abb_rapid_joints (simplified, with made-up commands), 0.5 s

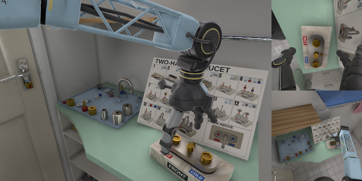R joints 18 18 -7 87 3 75 -14, 660 -258 925, 1 0 -100, 98 -21 1, 139, tips 0 -83 176, 30 125 157, 0 79 179, -30 125 157. Torso joints 172. Camera 249 -393 1250, 72 56 -40, 61 -79 -1
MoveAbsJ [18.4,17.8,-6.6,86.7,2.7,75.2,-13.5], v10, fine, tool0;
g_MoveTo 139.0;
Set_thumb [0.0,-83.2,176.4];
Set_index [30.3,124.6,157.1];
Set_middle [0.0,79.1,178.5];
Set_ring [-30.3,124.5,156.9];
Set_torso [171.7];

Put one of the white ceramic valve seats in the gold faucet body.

MoveAbsJ [13.3,14.9,-6.1,89.7,2.4,74.6,-1.1], v150, fine, tool0;
g_MoveTo 106.0;
Set_thumb [0.0,-68.9,176.3];
Set_index [30.3,124.9,156.8];
Set_middle [0.0,58.1,178.1];
Set_ring [-30.3,124.9,156.5];
